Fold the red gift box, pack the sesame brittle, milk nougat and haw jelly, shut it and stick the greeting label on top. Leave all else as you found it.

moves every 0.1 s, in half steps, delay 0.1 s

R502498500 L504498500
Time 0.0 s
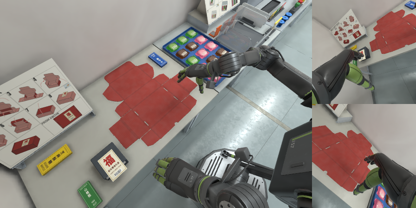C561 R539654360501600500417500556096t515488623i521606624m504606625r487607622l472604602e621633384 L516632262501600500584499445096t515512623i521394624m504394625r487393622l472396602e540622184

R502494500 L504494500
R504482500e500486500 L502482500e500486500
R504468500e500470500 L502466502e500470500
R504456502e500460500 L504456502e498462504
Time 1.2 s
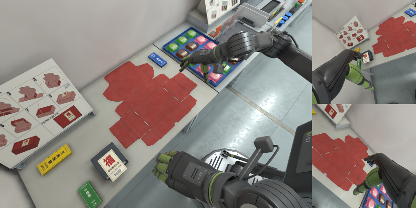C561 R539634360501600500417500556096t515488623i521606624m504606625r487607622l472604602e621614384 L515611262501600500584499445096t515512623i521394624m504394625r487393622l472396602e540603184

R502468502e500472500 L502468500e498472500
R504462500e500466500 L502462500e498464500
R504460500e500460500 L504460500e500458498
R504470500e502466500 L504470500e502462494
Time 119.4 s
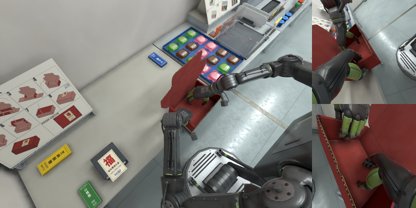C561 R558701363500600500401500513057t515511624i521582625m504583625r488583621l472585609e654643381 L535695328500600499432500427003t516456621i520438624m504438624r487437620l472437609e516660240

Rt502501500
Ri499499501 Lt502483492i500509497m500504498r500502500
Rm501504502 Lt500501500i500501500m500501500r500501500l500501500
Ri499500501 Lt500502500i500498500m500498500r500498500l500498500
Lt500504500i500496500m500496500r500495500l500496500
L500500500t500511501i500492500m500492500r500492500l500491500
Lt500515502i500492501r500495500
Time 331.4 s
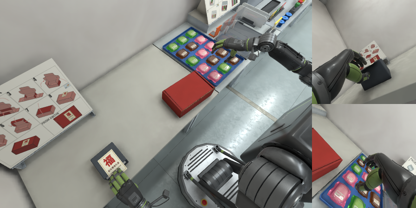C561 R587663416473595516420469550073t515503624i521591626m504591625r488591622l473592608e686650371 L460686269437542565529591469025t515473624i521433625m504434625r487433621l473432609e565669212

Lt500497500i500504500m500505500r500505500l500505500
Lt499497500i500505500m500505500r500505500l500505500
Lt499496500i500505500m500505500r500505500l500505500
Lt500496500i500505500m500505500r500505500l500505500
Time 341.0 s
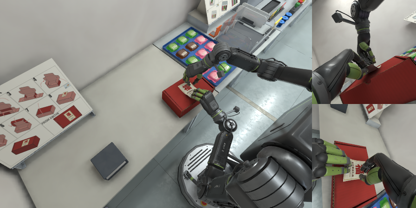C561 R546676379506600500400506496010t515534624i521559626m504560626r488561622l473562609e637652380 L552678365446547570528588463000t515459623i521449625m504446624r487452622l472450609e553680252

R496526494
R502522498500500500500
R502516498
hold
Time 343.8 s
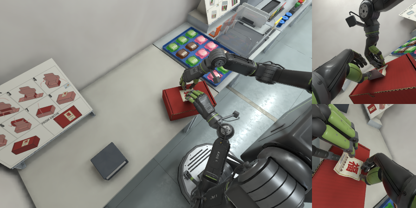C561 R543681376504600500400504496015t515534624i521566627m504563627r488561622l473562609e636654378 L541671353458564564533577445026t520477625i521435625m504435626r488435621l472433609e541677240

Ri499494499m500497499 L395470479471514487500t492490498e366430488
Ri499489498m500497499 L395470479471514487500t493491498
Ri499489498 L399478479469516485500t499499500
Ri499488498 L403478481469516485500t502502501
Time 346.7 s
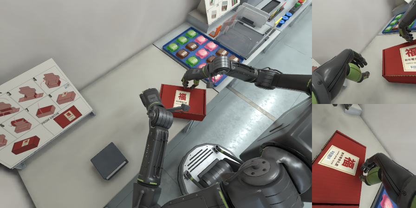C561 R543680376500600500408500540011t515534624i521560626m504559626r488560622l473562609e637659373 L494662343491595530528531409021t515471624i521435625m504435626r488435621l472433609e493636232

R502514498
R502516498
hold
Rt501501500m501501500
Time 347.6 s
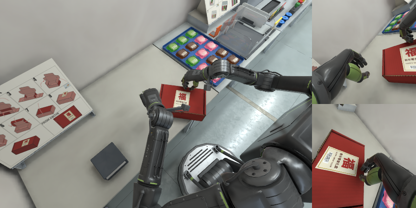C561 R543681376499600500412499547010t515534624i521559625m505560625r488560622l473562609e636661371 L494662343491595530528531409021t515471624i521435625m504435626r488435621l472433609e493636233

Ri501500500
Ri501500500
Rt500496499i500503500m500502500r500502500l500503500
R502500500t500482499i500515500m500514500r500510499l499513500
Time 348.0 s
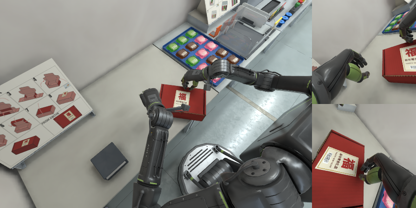C561 R543681376499600500412499547010t515535625i521559625m504560625r488560622l473562609e636661371 L494662343491595530528531409021t515471624i521435625m504435626r488435621l472433609e493636232

Rt500466498i500525500m500526500r500524500l498523501
Rt500454496i500532500m500530500r500532500l499526498
Rt500460494m500522500l500518497
Rt500486498i500515499m500512500r500513499l502509497
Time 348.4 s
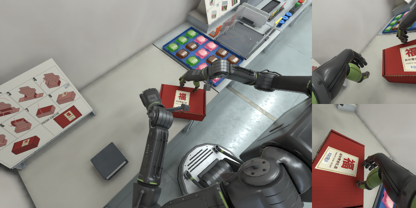C561 R543681376499600500411499547066t515504624i521584626m504584626r488583622l471585610e636661371 L494662343491595530528531409021t515471624i521435625m504435626r488435621l472433609e493636232

Rt500506503i500504500l501504499
Rt500512504i501500500l500503499
Rt500509502i500498500l500503499
hold
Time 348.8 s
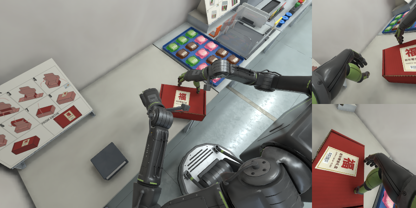C561 R543682376499600501411499546088t515493624i521597625m504596626r488596621l472595607e636661371 L494662343491595530528531409021t515471624i521435625m504435626r488435621l472433609e493636232

hold
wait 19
R504498498
R506496498500500498500
hold
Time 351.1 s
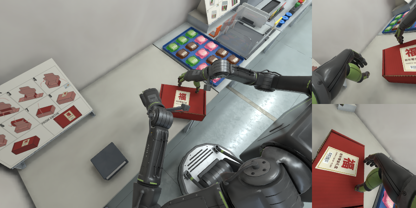C561 R543681376499600501411499547083t515498624i521596625m504596626r488596621l473597606e636661371 L494662343491595530528531409021t515471624i521435625m504435626r488435621l472433609e493636232

hold
hold
R502478500
R506458500500500502500
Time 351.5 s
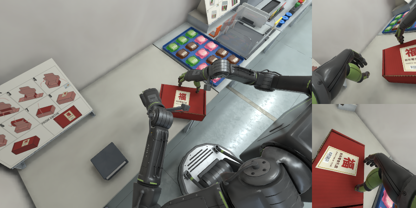C561 R543681376500600500411500547083t515498624i521596625m504596626r488596621l473597606e636661371 L494662343491595530528531409021t515471624i521435625m504435626r488435621l472433609e493636232

R520446511502500504500
R535448526502502504500
R554460543504504508500
R571476557507504512500
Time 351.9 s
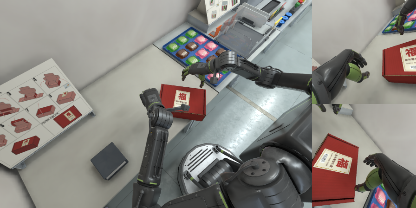C561 R548670379497600502412496547083t515498624i521596625m504596626r488596621l473597606e637658374 L494662343491595530528531409021t515471624i521435625m504435626r488435621l472433609e493636232

R579484564507504514500
R577486564507504512500
R577486564507504512500
R577486564507504512500
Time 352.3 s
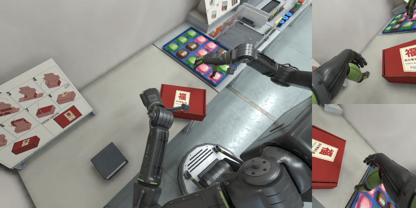C561 R564667394487599508414485549083t515498624i521596625m504596626r488596621l473597606e657657376 L495662343491595530528531409021t515471624i521435625m504435626r488435621l472433609e493636232

R575486564507504512500
R575486564507504514500
R577486564507504514500
R573486558507504512500
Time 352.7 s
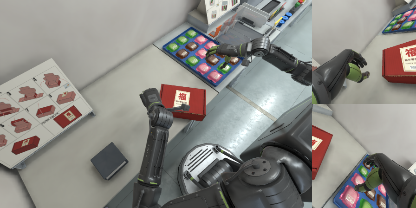C561 R581664408477596514418473551083t515498624i521596625m504596626r488596621l473597606e679651374 L494662343491595530528531409021t515471624i521435625m504435626r488435621l472433609e493636232

R544490534
R514496511
hold
hold
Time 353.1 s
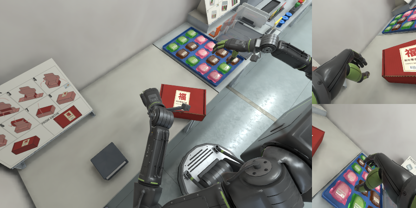C561 R588662414473595517420469551083t515498624i521596625m504596626r488596621l473597606e690645372 L495662343491595529528531409021t515471624i521435625m504435626r488435621l472433609e493636233

hold
hold
hold
hold
hold
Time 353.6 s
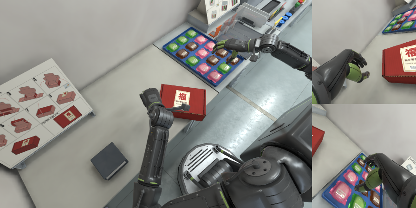C561 R588662414474595517420469551083t515498624i521596625m504596626r488596621l473597606e690645372 L495662343491595530528531409021t515471624i521435625m504435626r488435621l472433609e493636232

R502518462500494500500 L531506511494508500500
R504538424498486498500 L563512525486514497500
R506544412498484496500 L577514532484516497500
R506544414498484496500 L577514532484516497500
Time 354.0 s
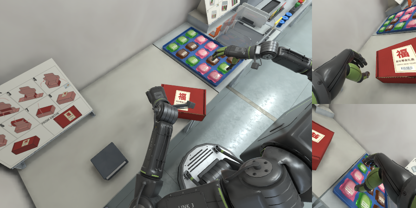C561 R588668404474595515416470546083t515498624i521596625m504596626r488596621l473597606e693646369 L503664347494597524522524406021t515471624i521435625m504435626r488435621l472433609e493639238

R504544416498484496500 L573514531484516497500
R502542414498484496500 L573514529482518497500
R502542414498484496500 L573514529482518497500
R502542416498484498500 L573516529484516497500
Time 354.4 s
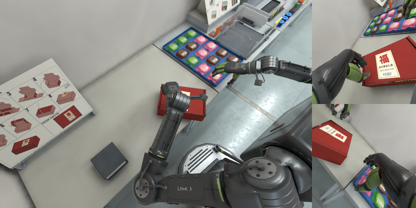C561 R589678385475596510411473536083t515498624i521596625m504596626r488596621l473597606e697649362 L520668353498599511510511401021t515471624i521435625m504435626r488435621l472433609e494644254

R500538420498484498500 L571518529486516499500
R495532428500486500500 L563522525488514499500
R489528439500488502500 L537532514492508498500
R487522443500488502500 L516538505
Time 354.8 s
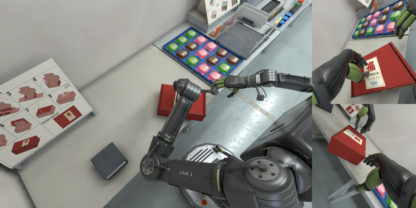C561 R588686369475597507407474526083t515498624i521596625m504596626r488596621l473597606e698653355 L534673359500600501499501400021t515471624i521435625m504435626r488435621l472433609e499648269

R485520445502488502500 L504536498
R484518447502490504500 L500530496500500500500
R484520449500490504500 L498524498
R486518453500490504500 L500516498
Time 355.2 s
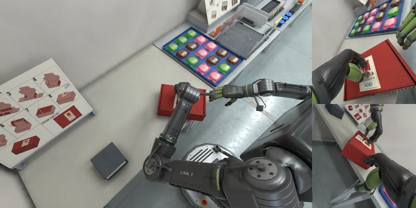C561 R584691357472596506406471518083t515498624i521596625m504596626r488596621l473597606e696658350 L534681359500600500499500400021t515471624i521435625m504435626r488435621l472433609e501651269

R491510472 L502508498
hold
hold
Lm499499500
hold
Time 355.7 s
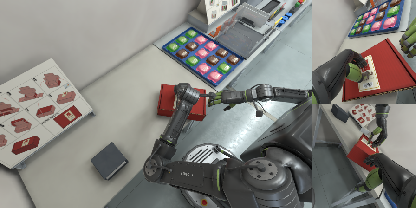C561 R583693352470595505406470515083t515498624i521596625m504596626r488596621l473597606e695660346 L534682359500600501499501400020t515471624i521436625m504436625r488435621l472433609e501652268

Li500499501
R500500500 Li500498501m500499500
R498500502
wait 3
L500508496504500500500t500513500i501484500m500489500r500488500l500488500
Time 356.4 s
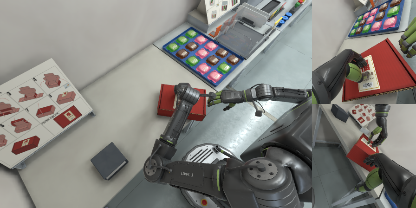C561 R583693353471595505406470515083t515498624i521596625m504596626r488596621l473597606e695660347 L535682359500600501499501400021t515471624i521436625m504435625r488435621l472433609e501652268

L500510494508500500500t500528499i500470499m500479500r500481501l499477500
L500510494506500500500t500541498i500459497m500473501r500473500l500476498
Lt501541496i500476498m500480500r500480500l501486497
Lt501533494i500495500r500488499l501492497
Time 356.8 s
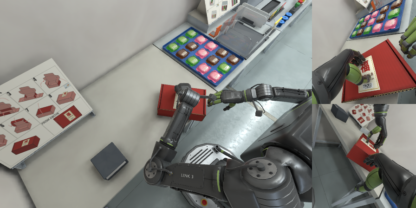C561 R583693353470595505406470515083t515498624i521596625m504596626r488596621l473597606e695660347 L535682360500600506499506400063t515489624i521407625m504415626r488416622l471411609e502652266

Lt502517495i500506502m500494500
Lt500494502m500494501
Lt499484505m500494501
Lt499483504i500501500m500493500
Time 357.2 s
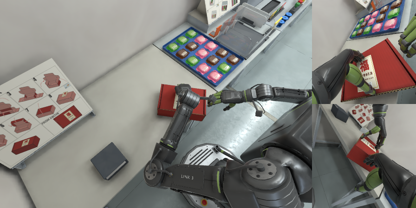C561 R583693352470595505406470515083t515498624i521596625m504596626r488596621l473597606e695660347 L535682359500600506499506400096t516519620i521403625m504408625r488404622l473404606e502653265

Lt499488502
Lt499491502m500499500r500504500l500502501
Lt500488502i500503500m500505500r500506500l500505502
Lt500483503i500506501m500508501
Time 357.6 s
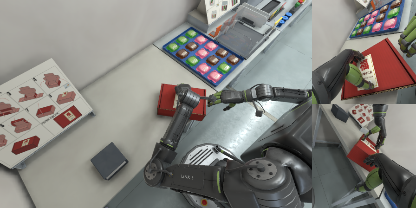C561 R583693352470595505406470515083t515498624i521596625m504596626r488596621l473597606e695660347 L535682359500600505499505400090t515508623i521404625m504402625r488404622l473404606e502653266

Lt500480503i500507501m500508501
Lt500482503i500504501
Lt500489501i500501500r500501500
Lt500494501i500497500m500501500
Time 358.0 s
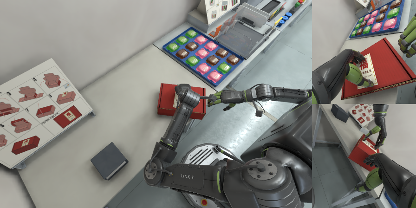C561 R583693352470595505406470515083t515498624i521596625m504596626r488596621l473597606e695660347 L535682359500600504499504400077t515502625i521411626m504409626r488409622l473408608e502652266

Lt500496501m500500499
Lt500497501i500496500m500499500
Lt500498500i500497499
Lt500499499i500497499m500495500r500493500l500495498
hold
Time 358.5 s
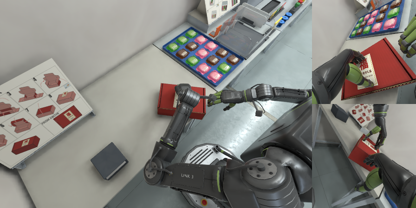C561 R583693353470595505406470515083t515498624i521596625m504596626r488596621l473597606e695660347 L535682359500600504499504400081t515503625i521407626m504409625r488410622l473408608e502652266

Lm500494500r500495500
Li500499500m500496500
Rt500495500i500505500m500505499r500505500l499504498 L498502498t499502500i500494500m500491500r500495500l500496498
Rt500490499i500507500m500510500r500510500l499507496 L498476498t500509499i500492500m500485500r500490500l499492496
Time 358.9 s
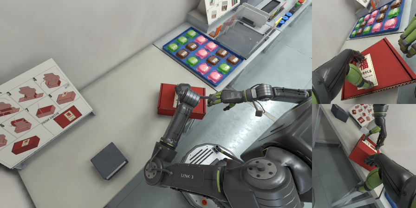C561 R583693353470595505406470515084t515498624i521596625m504596626r488596621l473597606e695660347 L535682359500600505499505400085t515504624i521404625m504403625r488403622l473403606e502652266

R498498500r500509500 L496446496t500510498i500493499m500485499r500491500
R486498501i500505499l500505497 L490430490504498500500t500506499i500496499m500496500
R474498503500498500500r500502500 L479430481506494500500t500501500m500503500
R466498504 L454444464510488500500e472470455
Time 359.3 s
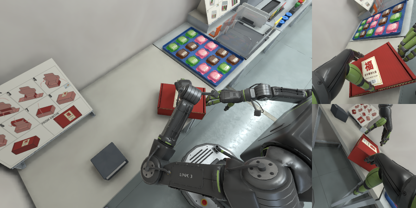C561 R581693353471595505406470515096t515488623i521605625m504605626r488606622l473601604e694661347 L533671358500600506500506400096t515513623i521396625m504390625r487394622l472396602e499649267

R466498506 L430460449514484503500m500503500e470468418
R466496504500498500500m500502499 L423472442514482503500
R466496504 L421474440516482503500
R466498506 L421472440516482503500
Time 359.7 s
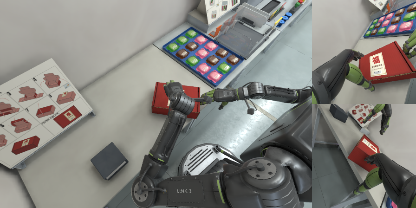C561 R573693355471596504405470513096t515488623i521606624m504605625r488607622l473602604e686665349 L518663348497599516512517402096t515513623i521395624m504394625r487394622l471396602e494643252

R466498504m499502500 L423472440516480503500
R468498506 L423474442516480501500
R468498506500498500500 L428476447514482501500
R468498506 L457484468508490502500
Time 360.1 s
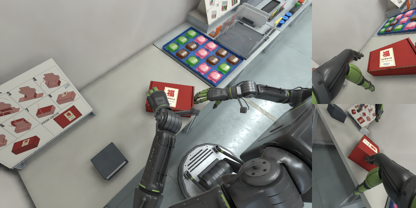C561 R565693356471596504405470513096t515488623i521606624m504606625r488607622l473602604e678669351 L500657335492596528526529408096t515513623i521395624m504394625r487394622l471396602e492631229

R474496507 L488494489
R504490504m500502499 L500498500
R536480504
R549468518500512500500m501500500
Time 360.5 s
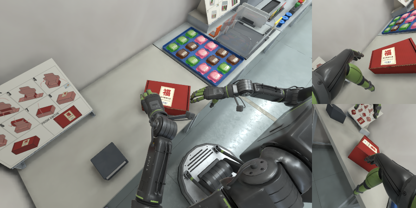C561 R563692357471596504405471512096t515488623i521606624m503607625r488607622l473602604e673670353 L496656333491595530528531409096t515513623i521395624m504394625r487394622l471396602e493625222

R544458540500522498500
R533452556498528498500m500499501
R527450565498532496500m500499500
R525450569498534496500
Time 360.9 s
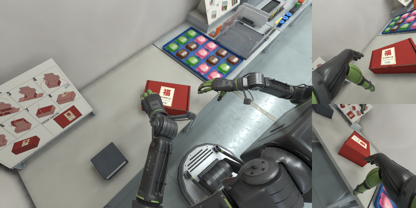C561 R572683367473596508408472528096t515488623i521606624m504607625r488607622l473602603e679667353 L497656333491595530528531409096t515513623i521395624m504394625r487394622l471396602e493625222

R525448569500534496500
R525448567500534496500
R523452563498532498500
R514470539500520498500
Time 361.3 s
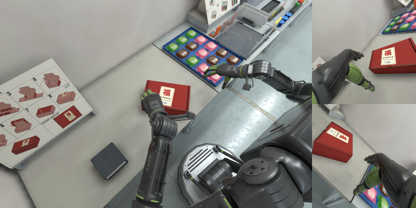C561 R577672382478597513418475551096t515488623i521606624m504606625r488607622l473602603e676666357 L497656333491595529528531409096t515513623i521395624m504394625r487394622l471396602e493625222

hold
R502498500
hold
hold
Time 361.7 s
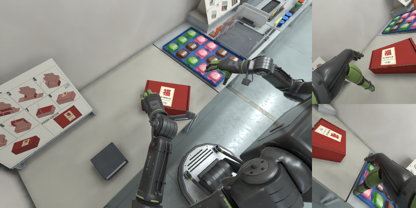C561 R578669386480597515421475556096t515488623i521606624m504606625r488607622l473602603e674666359 L497656333491595529528531409096t515513623i521395624m504394625r487394622l471396602e493625222

hold
hold
hold
hold
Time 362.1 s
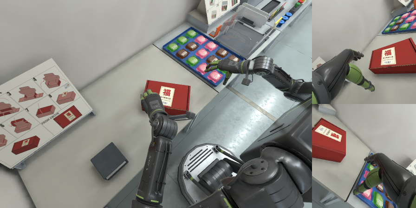C561 R578669386480597515421475556096t515488623i521606624m504606625r488607622l473602603e674666359 L497656333491595529528531409096t515513623i521395624m504394625r487394622l471396602e493625222

hold
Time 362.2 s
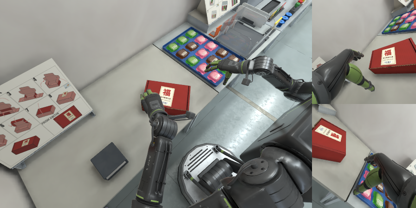C561 R578669386480597515421475556096t515488623i521606624m504606625r488607622l473602603e674666359 L497656333491595529528531409096t515513623i521395624m504394625r487394622l471396602e493625222

hold
hold
hold
hold
R502498498
done
